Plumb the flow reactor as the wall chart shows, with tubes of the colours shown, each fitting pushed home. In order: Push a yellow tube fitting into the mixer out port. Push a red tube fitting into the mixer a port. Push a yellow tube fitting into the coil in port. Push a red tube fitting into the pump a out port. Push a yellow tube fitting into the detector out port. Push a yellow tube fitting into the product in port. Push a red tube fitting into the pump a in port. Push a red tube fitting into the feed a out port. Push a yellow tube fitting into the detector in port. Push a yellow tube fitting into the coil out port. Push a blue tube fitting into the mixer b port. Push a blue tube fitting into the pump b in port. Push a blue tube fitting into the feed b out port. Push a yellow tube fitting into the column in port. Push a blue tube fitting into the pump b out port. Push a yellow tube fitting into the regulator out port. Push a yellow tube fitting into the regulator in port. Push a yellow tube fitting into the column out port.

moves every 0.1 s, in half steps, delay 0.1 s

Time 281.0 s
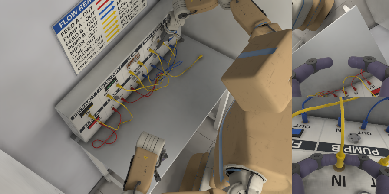C560 R493807505469593519446499416007t500488630i500511630e564718488 L481792340495599513406500467022t500520630i500481631e474707282

R491494504
R489494506
R486494508t500520484i500470477
R486494509
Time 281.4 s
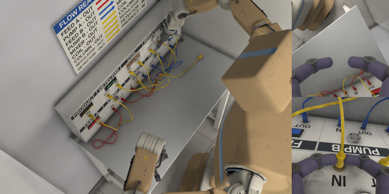C560 R493807505469593519446500416007t500488630i500512630e563718487 L481792340495599513406500467022t500520630i500481631e474707282

R484492511
R481492513t500520485i500470475
R479490514
R480490510
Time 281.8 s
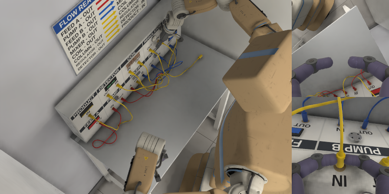C560 R492808506469593519446500416007t500488629i500512630e562719487 L481792340495599513406500467022t500520630i500481631e474707282

hold
R487492506
R491492502
R493492503
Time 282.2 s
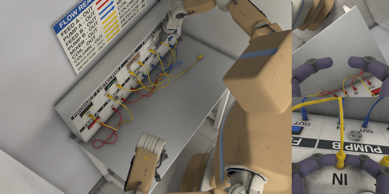C560 R492808506469593519446500416007t500488629i500512630e561719486 L481792340495599513406500467022t500520630i500481631e474708282

hold
hold
R496492499t500518487i500472478
R501490496t500509495i500485492
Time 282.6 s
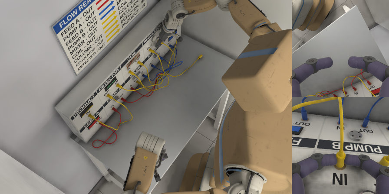C560 R492808506469593519446500416007t500488629i500512630e562719487 L481792341495599513406500467022t500520630i500481631e474707282

R504482493t500499500i500499500
R510472492t500498499i500502500
R521460488500504502500t500496499i500505500
R536452485500512500500t500494500i500508500
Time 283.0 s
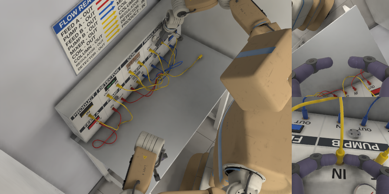C560 R492805506468593520446499416009t500486629i500512631e564717488 L481792341495599513406500466022t500520630i500481631e474707282

R556454483502530500500i500506500
R573462482502546500500e533476509
R585478482502556500500
R591492485502558500500
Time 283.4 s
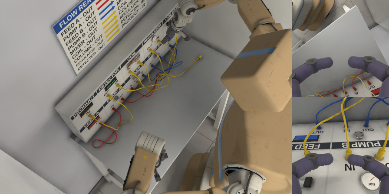C560 R507796503474592529424499435021t500481630i500519631e574712491 L481792341495599513406500467022t500520630i500481631e474707282

R589506491502560500500
R588518499502560500500
R585530504500558498500
R584538508500558498500
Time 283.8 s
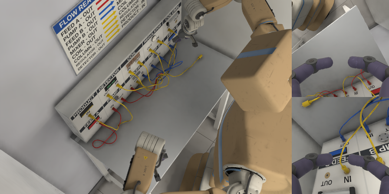C560 R523799502485592537406499466021t500481630i500519631e578713492 L481792341495599513406500467022t500520630i500481631e474707282

R577544511502558498500
R571548514502558498500
R564558517502560498500e478524498
R556566515502560498500
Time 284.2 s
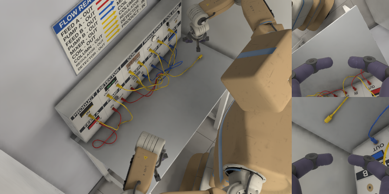C560 R538809506502591541400500506021t500481630i500519631e579718493 L481792341495599513406500467022t500520630i500481631e474707282

R542574514504558499500
R528578514502556500500
R518582514502556500500
R508580514502554500500
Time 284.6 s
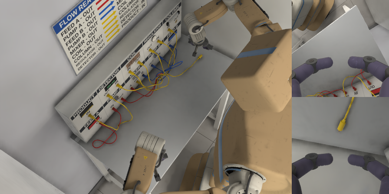C560 R546825509520591537411500546021t500481630i500519631e573725491 L481792341495599513406500467022t500520630i500481631e474707282

R502570511502544498500
R499554506502532500500
R500528502
hold
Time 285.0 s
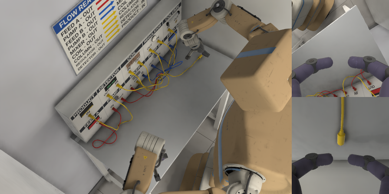C560 R547839512530590531428500570021t500481630i500519631e562738485 L481792341495599513406500467022t500520630i500481631e474707282

R502496498500500500500
hold
hold
R500524498
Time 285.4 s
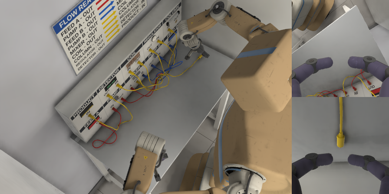C560 R547840512531590531428500570021t500481630i500519631e562738485 L481792341495599513406500467022t500520630i500481631e474707282

R498548498
R499552496
R499534496
R501514496
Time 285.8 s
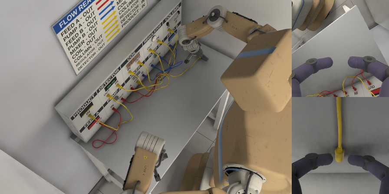C560 R546848512531590531428501570021t500481630i500519631e559744481 L481792341495599513406500467022t500520630i500481631e474707282

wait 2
R502498498t500499501
hold
Ri500501501
Rt500505501i500496501
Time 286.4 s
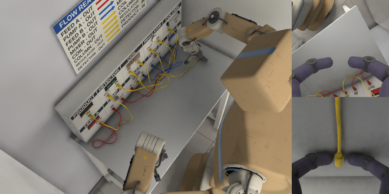C560 R546850512531590531428500570021t500481630i500518630e559746480 L481792341495599513406500467022t500520630i500481631e474707282

hold
Ri500495500
Rt500503500i500495500
Ri500495500
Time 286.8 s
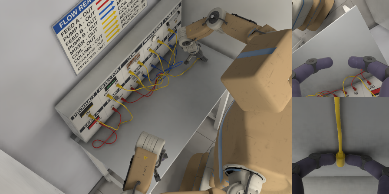C560 R546850512531590531428500570012t500485630i500514630e559746480 L481792341495599513406500467022t500520630i500481631e474707282

Rt500501499i500495498
Rt500509494i500484490
Rt500516488i500475480
Rt500517488i500474480
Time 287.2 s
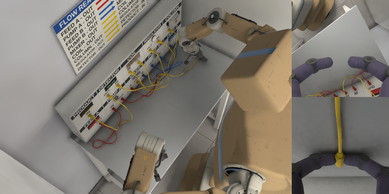C560 R546850512531590531428500570008t500487629i500511629e559746480 L481792341495599513406500467022t500520630i500481631e474707282

Rt500515492i500477485
Rt500511495i500482490
Rt500508497i500486493
hold
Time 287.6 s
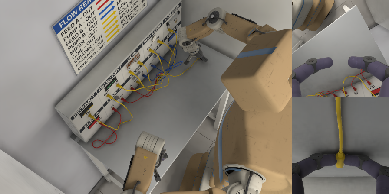C560 R546850512530590531428500570007t500487629i500511630e559746480 L481792341495599513406500467022t500520630i500481631e474707282

Rt500508496
hold
hold
R502488498
R500476498
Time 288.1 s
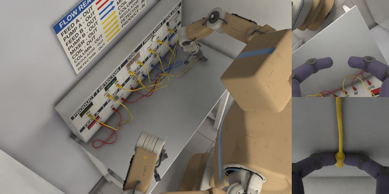C560 R546849512530590531428500570007t500487629i500511630e559745480 L481792341495599513406500467022t500520630i500481631e474707282

R500460500500496500500
R498444500500490498500
R497422506497474495500
R494406509495460493500t500509495i500484490
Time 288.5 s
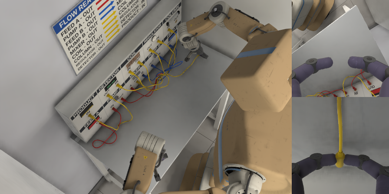C560 R546841512529590532425501566007t500487629i500511630e561741483 L481792341495599513406500467022t500520630i500481631e474707282

R491400515495450493500
R486404518496444491500t500511493i500481487
R483412523496440489500t500513492i500478485
R480424529498438487500t500515490i500476482
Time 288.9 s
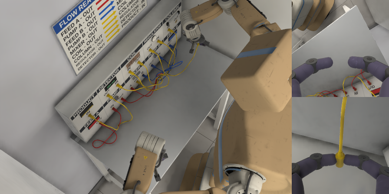C560 R542820517520590539405508529007t500487629i500511630e570725490 L481792341495599513406500467022t500520630i500481631e474707282

R475436532498436487500t500517488i500473479
R471450533500434488500i500474480
R467462532502432488500t500513492i500478485e509474504
R467474532505434487500t500515490i500476482e506480501
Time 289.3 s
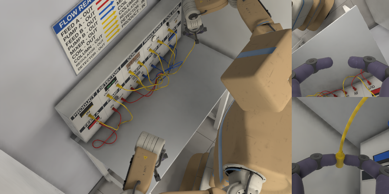C560 R536810524508589545403517483007t500487629i500511630e575719492 L481792341495599513406500467022t500520630i500481631e474707282

R466482530504434489500t500515491i500476483e513496505
R468490528506432489500t500511493i500481487e523506507
R473496525508432489500t500509495i500484490e531512506
R473498523508434491500t500511494i500481488e533516507
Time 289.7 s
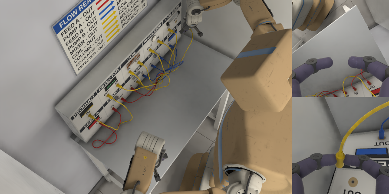C560 R528808531492587549423526442007t500487629i500511630e580719493 L481792341495599513406500467022t500520630i500481631e474707282

R476498520507450493500t500513492i500478485
R476498518507466497500t500515490i500476482
R484498511504482499500t500512493i500480486
Rt500508495i500485490
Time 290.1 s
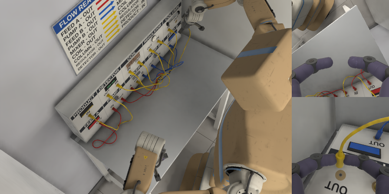C560 R523809535482585549442531425007t500487629i500511630e583721493 L481792341495599513406500467022t500520630i500481631e474707282

Rt500508496i500486491
hold
hold
hold
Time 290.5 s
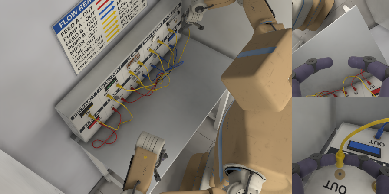C560 R523809535482585549442531425007t500487629i500511630e583721493 L481792341495599513406500467022t500520630i500481631e474707282

R489492502493500493500
R480488508489500486500
R476488508t500510495i500484490
R482492507497500495500t500508495i500486491
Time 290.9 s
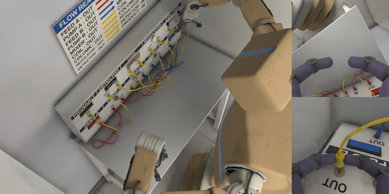C560 R521808536487589545444531423007t500487629i500511630e578720492 L481792341495599513406500467022t500520630i500481631e474707282

R488494508
R490494508
R493494505
Rt500509495i500484490
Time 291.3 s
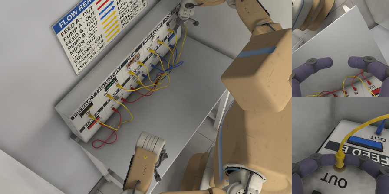C560 R518807538488589544444531423007t500487629i500511630e573720491 L481792341495599513406500467022t500520630i500481631e474707282

Rt500511493i500481487
Rt500513492i500478484
Rt500516489i500474480
R494496501t500518488i500472477
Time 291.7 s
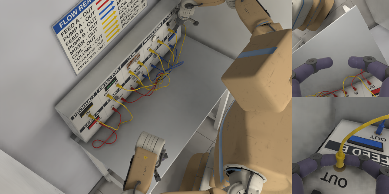C560 R518807538488589544444531423007t500487629i500511630e572720491 L481792341495599513406500467022t500520630i500481631e474707282

R491496504t500519487i500471476
R489494506
R486492508t500518488
R484492509
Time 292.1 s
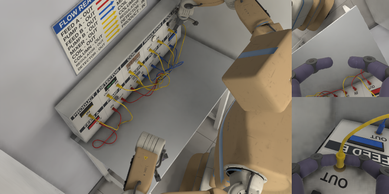C560 R518808539489589544444531423007t500488629i500511630e570721490 L481792340495599513406500467022t500520630i500481631e474707282

R482492509
R482492511
R479492512
R484494509
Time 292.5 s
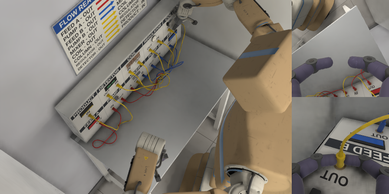C560 R517808540489589544444531423007t500488628i500512629e569721490 L481792340495599513406500467022t500520630i500481631e474707282

hold
R489492506
R491494502
hold
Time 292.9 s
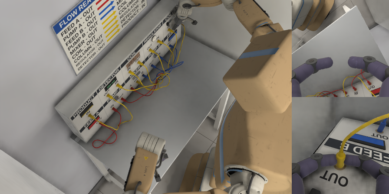C560 R517808540489589544444531423007t500488628i500512629e568721489 L481792340495599513406500467022t500520630i500481631e474707282

hold
hold
R496494499t500514491i500477484
R501492494t500505497i500491496
R502484490t500499500i500500501
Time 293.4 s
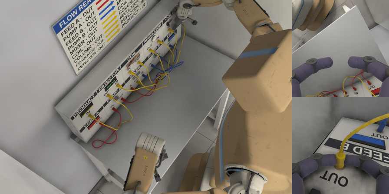C560 R517808539489589544444531423007t500488628i500511630e569721490 L481792341495599513406500467022t500520630i500481631e474707282

R503476484t500497500i500503500
R500466471t500495500i500504499
R499464453498498500500t500494500i500507499
R491464433491490496500t500496501i500506501
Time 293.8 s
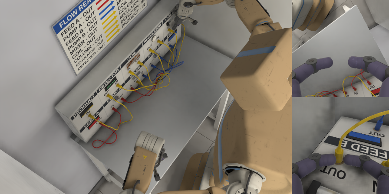C560 R516804537488589544444531423012t500485629i500513630e572719491 L481792341495599513406500466022t500520630i500481631e474707282

R484468413483484491500
R478474402478480488500e466478487
R478478396478478486500e462478484
R490484396479478484500e468482486
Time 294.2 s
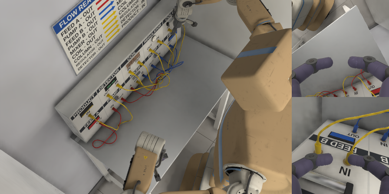C560 R513798519489594532455524414022t500480630i500519631e570713489 L481792341495599513406500467022t500520630i500481631e474707282

R502486394479478484500e472482486
R518490398481478484500e480474488
R531492396481476482500e482466486
R540496400481476480500e486474489
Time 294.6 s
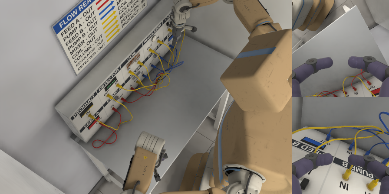C560 R513796500494598520470518406022t500480630i500519631e567710488 L481792341495599513406500467022t500520630i500481631e474707282

R548498403481476480500e486480489
R551498406482476478500e486480489
R553498406484474478500e482484488
R553500408486474479500e476492487
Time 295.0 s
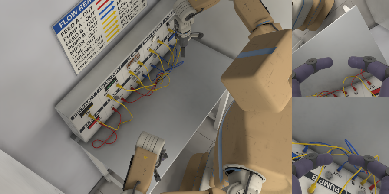C560 R523796478507599508490508401022t500480630i500519631e565704486 L481792341495599513406500467022t500520630i500481631e474707282

R550500410486476479500e469490482
R541500427489482482500e469484480
R531498445492488486500e475488483
R519498467495494493500e485496491
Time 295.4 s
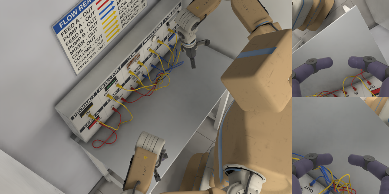C560 R533796462519598503506502400022t500480630i500519631e560701483 L481792341495599513406500467022t500520630i500481631e474707282

hold
hold
hold
hold
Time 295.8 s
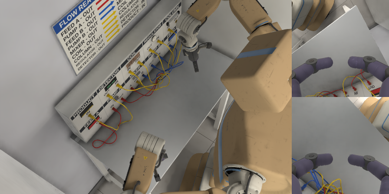C560 R534796460520598501508500400022t500480630i500519631e560701482 L481792341495599513406500467022t500520630i500481631e474707282

hold
R502498498
hold
hold
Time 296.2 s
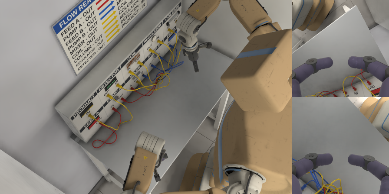C560 R534797460521598501507500400022t500480630i500519631e560701482 L481792341495599513406500467022t500520630i500481631e474707282

R503498496
hold
hold
